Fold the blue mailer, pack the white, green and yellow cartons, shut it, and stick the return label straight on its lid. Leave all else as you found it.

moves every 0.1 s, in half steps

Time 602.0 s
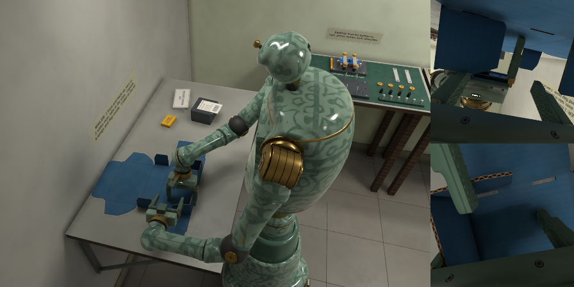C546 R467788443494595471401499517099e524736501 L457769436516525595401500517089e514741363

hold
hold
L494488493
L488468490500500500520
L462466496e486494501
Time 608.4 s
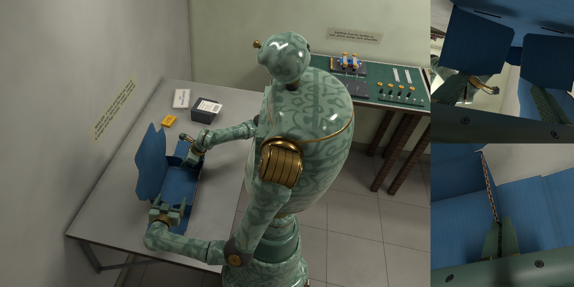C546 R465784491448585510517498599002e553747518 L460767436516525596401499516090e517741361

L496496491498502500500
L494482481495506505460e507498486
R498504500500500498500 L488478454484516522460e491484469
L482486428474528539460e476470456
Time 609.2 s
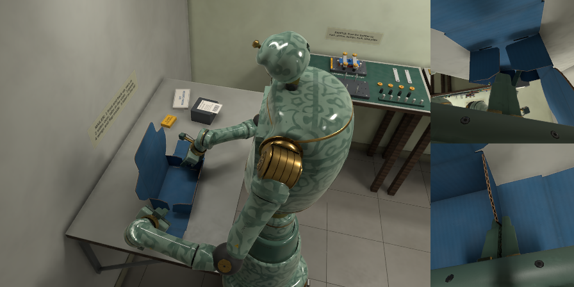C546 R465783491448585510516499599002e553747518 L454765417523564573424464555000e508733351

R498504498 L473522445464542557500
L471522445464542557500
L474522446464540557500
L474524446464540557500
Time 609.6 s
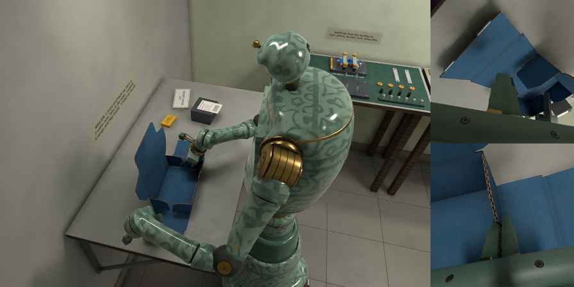C546 R465784491448585510517499599002e553747518 L449769406509587548462458582000e508731349

L474524446464540557500e535514492
L471524445464542559500e544518494
L474524448465540555500
L477528452467536553500
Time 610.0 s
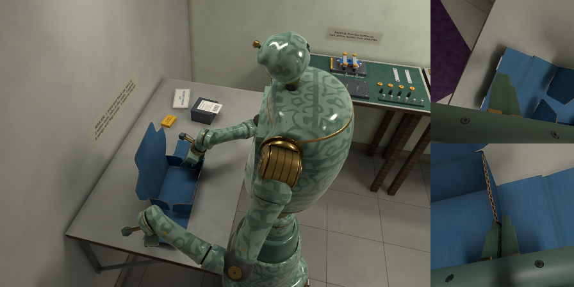C546 R465784491448585510517499599002e553747518 L444773395481595526503474597000e516734347

L481542461476526538500
L488556474485518524500
L493562487492508512500
L498554498
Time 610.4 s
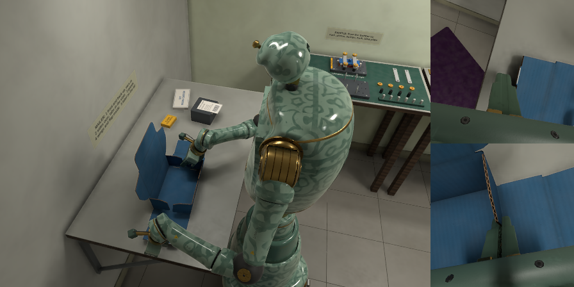C546 R465784491448585510517499599002e553747518 L442783391468593519517486598000e523736346

L499534513500500500500
L501514522
L500490520506500499500
L502476516514500497500
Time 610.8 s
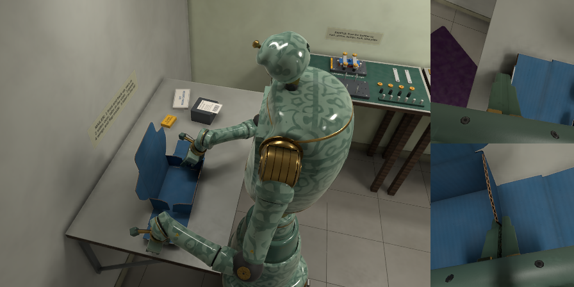C546 R465784491448585510517499599002e553747518 L443784394468593520517484597000e523737348

L500468518527500494500
L500468527538500494500
L500468535541500493500e513504501
L501472541539500493500
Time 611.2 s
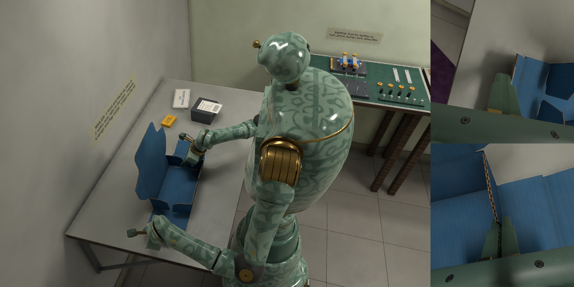C546 R465783491448585510517499599002e553747518 L444775400472585544515458590000e524736347

L499480543527500494500
L501490543514500497500
L500518535506500499500
L501546524
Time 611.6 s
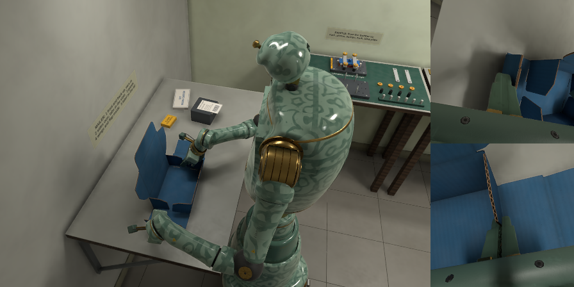C546 R465784491448585510517499599002e553747518 L444775408474581552514450585000e523738349

L500558516
L500552510
L500520508
L500488510500502500516e506504507
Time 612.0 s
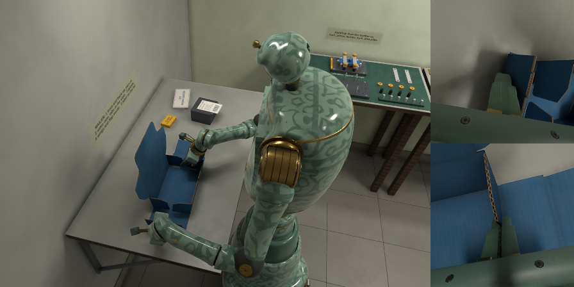C546 R465784491448585510516499599002e553747518 L445780411474581553514449585000e525740353

L500470510e503502503
L499470513500500500530
L500476518508500498500
L501480524516500496500
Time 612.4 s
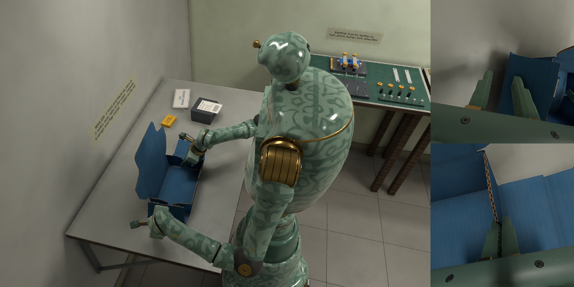C546 R465784491448585510517499599002e553747518 L445773414474579556515446583030e524739352

L504482534521500495500
L503486542523500495500
L505490550526500496500
L506496552526500496510
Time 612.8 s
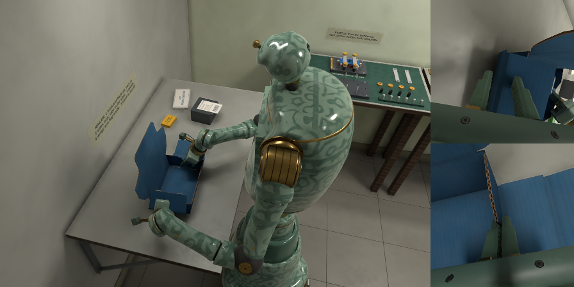C546 R465784491448585510517499599002e553747518 L447769422476570567513434574030e524741355

L505498550516500496500
L504500544506500499510e506514534
L502498538e505512532
L503494532496502501495e500510527
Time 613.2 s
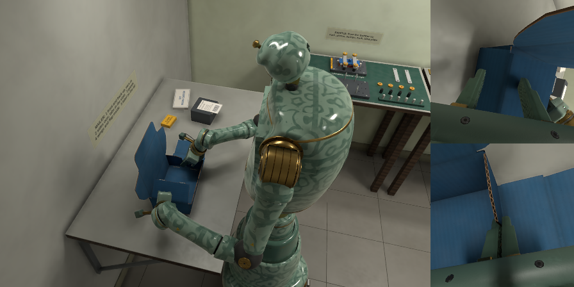C546 R465783491448585510517499599002e553747518 L448767432477566572512429569048e525743360

L503500524478502503500
L502508518458500505500
L499512515446500508500
L498516509444500508497
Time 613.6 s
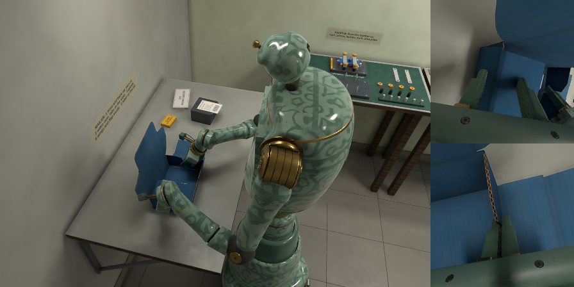C546 R465784491448585510517499599002e553747518 L449767436474580554515448584045e519743364

L497518503444500508500e469504554
L496518499445500510497e473506563
L496518499447500510500
L495520497448500507494
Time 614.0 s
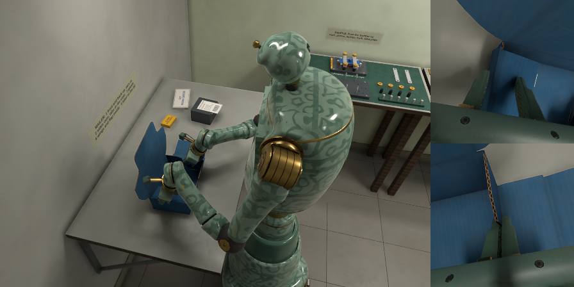C546 R465784491448585510517499599002e553747518 L449770437467593517517488598033e513743373

L496524493466500506500
L495530489484500504496
L495538487498500511500
L497544486502500520497
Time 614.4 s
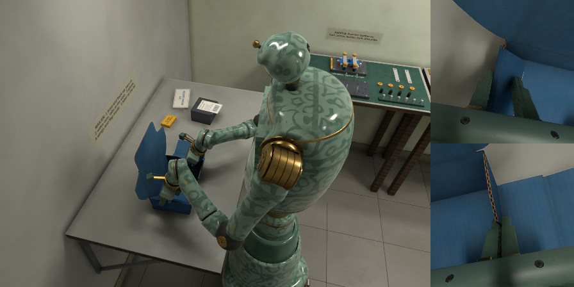C546 R465784491448585510517499599002e553747518 L449774436461592508517499599026e512743375

L497552488504500526500
L499556486504500526500
L499546486500500516500
L499532486497500505473
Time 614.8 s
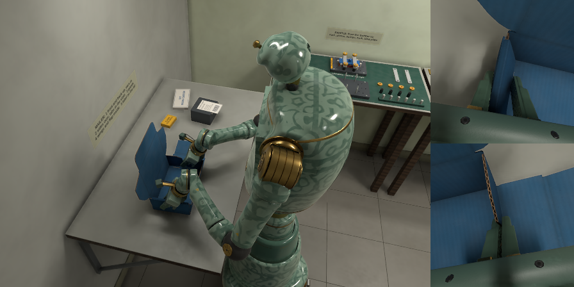C546 R465784491448585510517499599002e553747518 L449779435447584511517498599019e516743367

L496524484
L497522488
L497522488
hold
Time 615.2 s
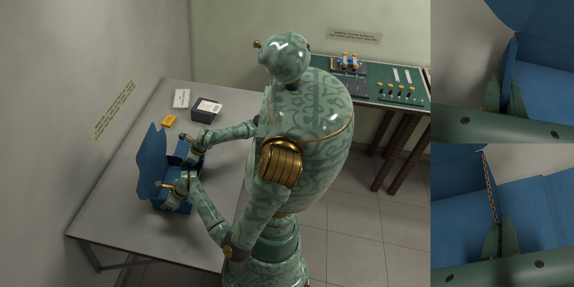C546 R465784491449586510517498599002e553747518 L449779434447584511517498598008e516742365

hold
R496502499500500502533
hold
hold
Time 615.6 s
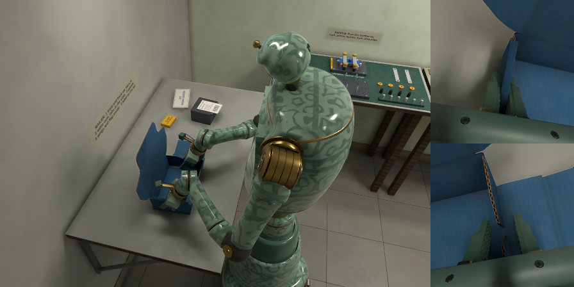C546 R465783491449585510517498599035e553747517 L449779434447584510517499599008e516742366

hold
R498502498
R500486498
R500466498
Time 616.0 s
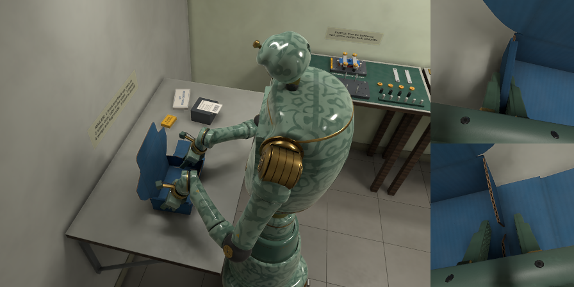C546 R466781491448585510517498599035e553747518 L449779434446584510517499599008e517742366

R485444499
R473432506
R475444534
R490470566500500498465e514492554
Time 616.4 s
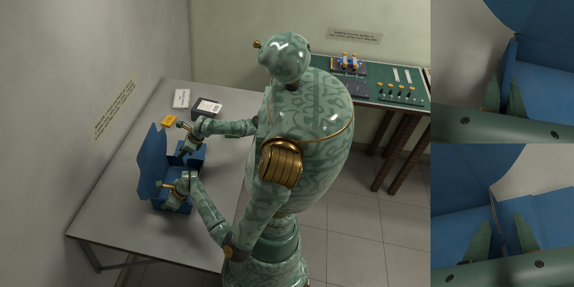C546 R463769494448585510517499599035e550746515 L449779434446584510517499599008e517742366

R502498590497500495500e533488583
R509514603492500492500
R509526603487498487500
R509530603484498483500
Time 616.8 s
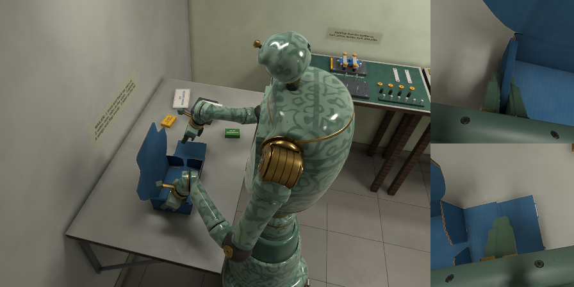C546 R465771517454589503516504599000e553743529 L449779434446584510517499599008e517742365

R508532601483500481500
R507536595486500483500
R503548567489500486500
R500558537
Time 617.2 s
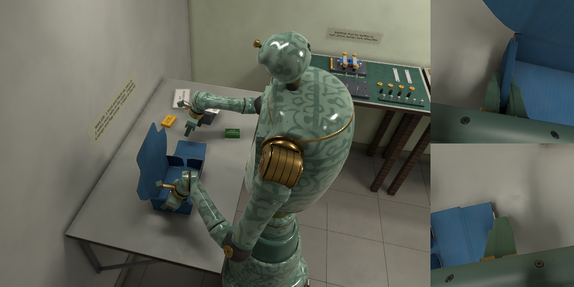C546 R467779534464593494516512598000e555739541 L449779434446583510517499599008e517742365

R499560513497500497500
R498552498
R494532483
R492510473
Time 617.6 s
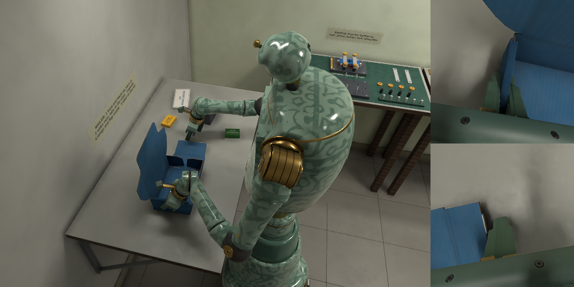C546 R467786533465593493516513598000e556740539 L449779434446583510517499599008e517742365

R492490473494500501500
R494476481486500503500
R491468479474500504500
R487466470464500504500
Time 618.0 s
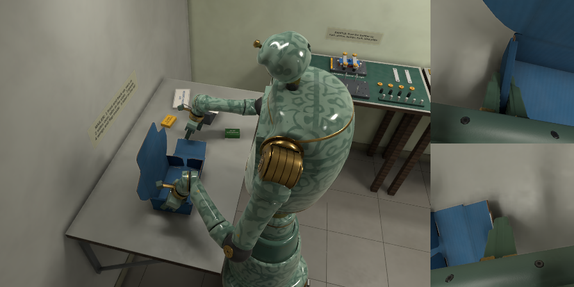C546 R466781529463591481516526595000e556740539 L449779434446583510517499599008e517742365

R485466462458500505500
R484470458461500507500
R484478456472500504500
R484490454e508508490
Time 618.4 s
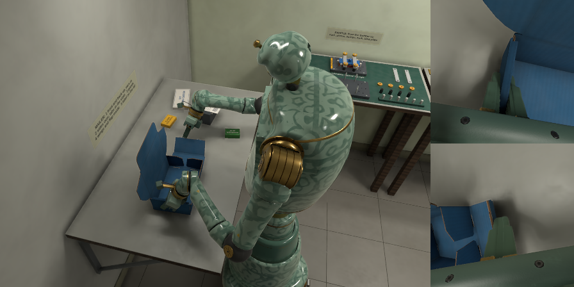C546 R464774521459583461515548586000e556739540 L449779434446583510517499599008e517742365

R487518462496500501500e510512481
R491546471e518514478
R493558479
R495550485
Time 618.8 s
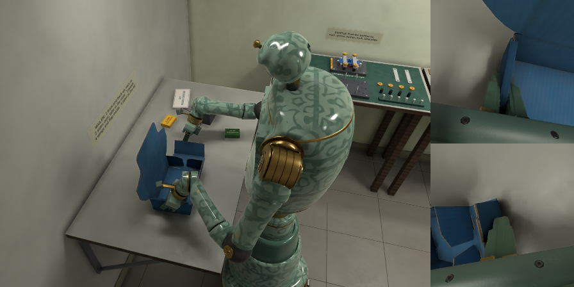C546 R463781516459582460515549586000e555742535 L449779433446583510517499599008e517742365

R495518487
R495486487500498498516
R493470485
R492470481498500500521
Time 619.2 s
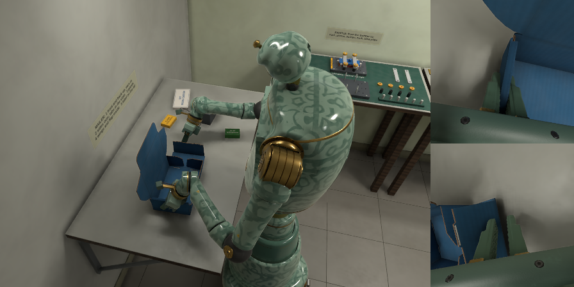C546 R463779515459582460514549586015e554742535 L449779433446583510517499599008e517742365

R491474477492500502500
R491478471486500501500
R489482461480500502500
R488486454476500503500
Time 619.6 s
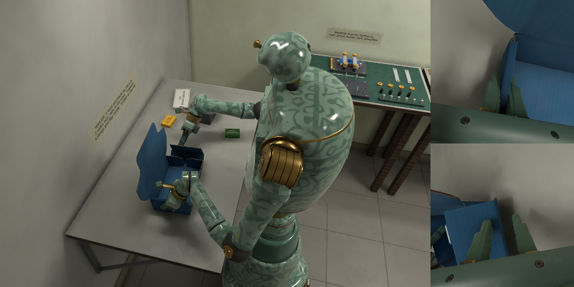C546 R462772508457576451513559580030e554742534 L449779433445583510517499599008e517742365

R488492445474500504500e516512480
R487496443474500504510e515512474
R488498445484500502500
R487498452494500499510
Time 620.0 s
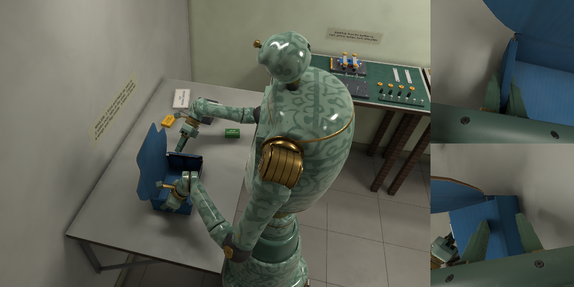C546 R460770499455567441512570571040e553744528 L449779433445583510517499599008e517742365

R489498459
R490496465504500499495
R491500471524498497500
R490506476541498493495
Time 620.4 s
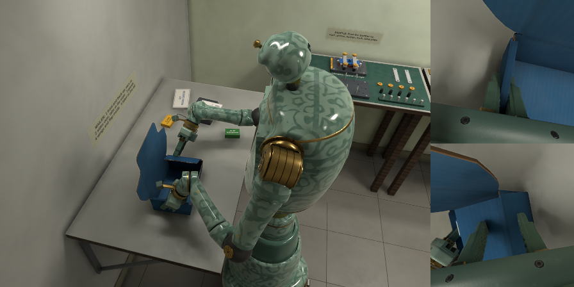C546 R459769491457573448512562577043e551744526 L449779433445583510517499599008e517742365

R492512481551500491500e478498493
R493516487555500490500e476498485
R494518493555500490500
R493518497555500490496
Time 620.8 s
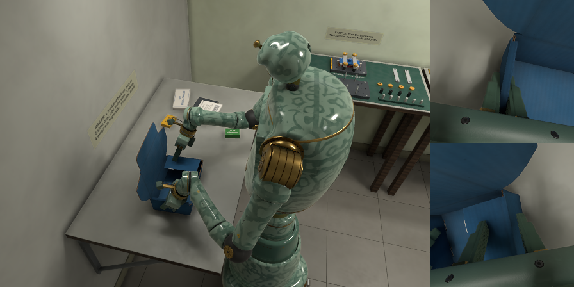C546 R459770489462590479515529595039e543743521 L449779433445583510517499599008e517742365

R494520499555500488500
R494520501553500490494
R495524503534500495500
R497530507514502499496
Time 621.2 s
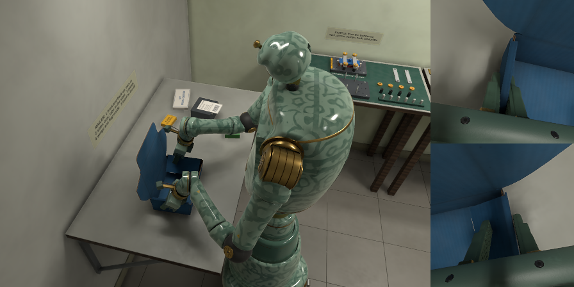C546 R459773490466594507516499599030e536742514 L449779433445583510517499599008e517742365

R498538509504502509500
R498544509504500520497
R498550509504500526500
R500552508504500526500
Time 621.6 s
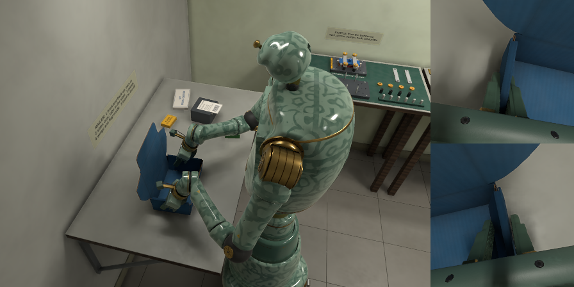C546 R459779491455589509517499599026e542743519 L449779433445583510517499599008e517742365

R499538506504498516500
R498520502501498506474
R497510505
R497508507
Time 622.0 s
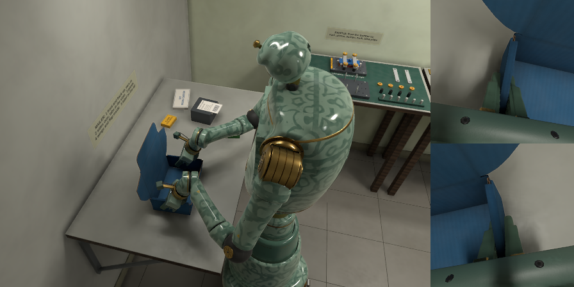C546 R459783492448585510517499599008e545744522 L449779433445583510517499599008e517742365

hold
hold
hold
L497516497498500492510
L500512498499500494508
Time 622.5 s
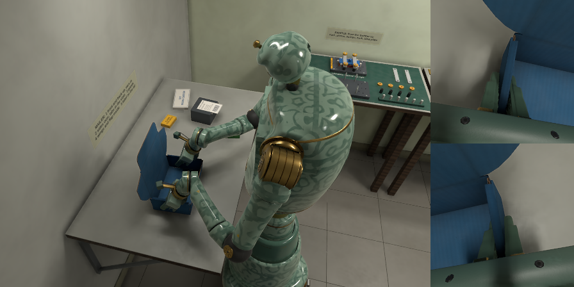C546 R459783492448585510516499599008e545744523 L449780434446584510517499599018e517742365

L507504496
L519502494
L527506492
L525510492
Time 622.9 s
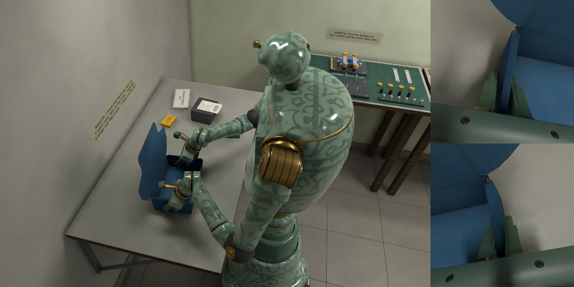C546 R459783492448585509515499599008e546743523 L453780433447584510517499599016e519743365

L517512494
hold
L499508496
hold
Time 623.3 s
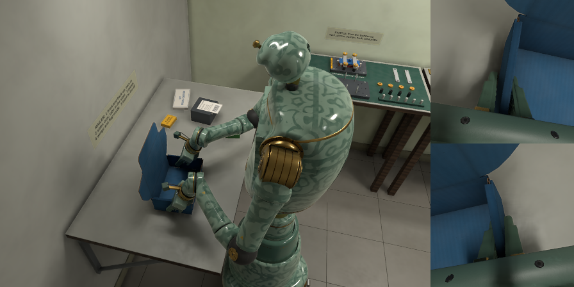C546 R459783492448585509515499599008e546743523 L455781433447584510517499599016e521743364

hold
L497506497500502498484
hold
hold
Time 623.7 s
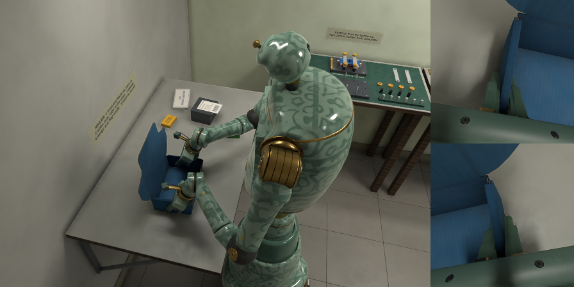C546 R460783492448585509516499599008e546744523 L455781433447585510517499599008e521743364

L498506498
R495508505500502500510
R496502501500502498508
R501496496
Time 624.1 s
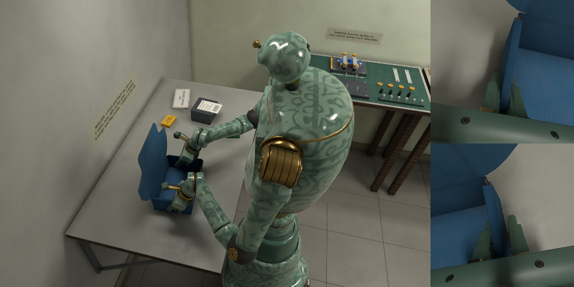C546 R459783492449585509516499599016e546744523 L455781433447584510517499599008e521743364

R508496492
R519500492
R525504494
R526508496
